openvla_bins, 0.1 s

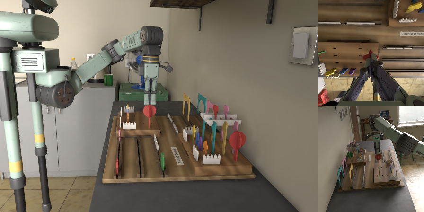R -36 -21 1018, -3 97 25, 12 25 -96, 0. Base. Camera 386, 3 -97 -25

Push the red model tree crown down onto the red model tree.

128 130 128 128 128 128 0 128 128 128
